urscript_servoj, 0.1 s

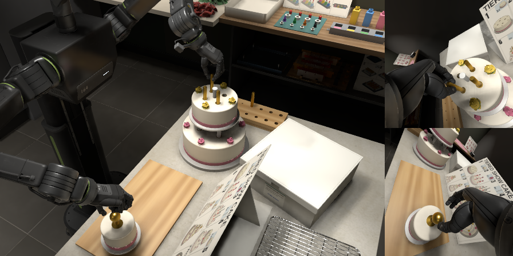R joints 118 77 -122 92 123 -58 -48, 501 -383 1058, 0 0 -100, 61 79 0, 44, tips 13 11 104, 20 67 105, 5 68 105, -8 34 56, -18 32 50. L joints 138 29 -125 106 91 -67 85, 539 119 1189, -1 0 -100, -97 -24 1, 4, tips 13 -30 104, 20 -46 105, 5 -46 105, -8 -35 48, -18 -34 43. Torso joints 768. Base. Camera 949 -733 1811, -37 64 -67, 88 48 -2
servoj([2.0611, 1.3424, -2.1337, 1.6062, 2.1387, -1.0106, -0.8429]) # right
rq_move(117) # right
set_thumb([0.013, 0.011, 0.104]) # right
set_index([0.020, 0.067, 0.105]) # right
set_middle([0.005, 0.068, 0.105]) # right
set_ring([-0.008, 0.034, 0.056]) # right
set_little([-0.018, 0.032, 0.050]) # right
servoj([2.4127, 0.5084, -2.1862, 1.8426, 1.5822, -1.1738, 1.4772]) # left
rq_move(242) # left
set_thumb([0.013, -0.030, 0.104]) # left
set_index([0.020, -0.046, 0.105]) # left
set_middle([0.005, -0.046, 0.105]) # left
set_ring([-0.008, -0.035, 0.048]) # left
set_little([-0.018, -0.034, 0.043]) # left
set_torso([0.768])
set_base([0.000, 0.000, 0.0000])

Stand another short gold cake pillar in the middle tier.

servoj([2.4014, 0.4993, -2.2196, 1.8668, 1.5518, -1.1369, 1.5185]) # left
rq_move(255) # left
set_thumb([0.013, -0.039, 0.101]) # left
set_index([0.019, -0.041, 0.103]) # left
set_middle([0.005, -0.041, 0.103]) # left
set_base([0.000, 0.000, 0.0001])
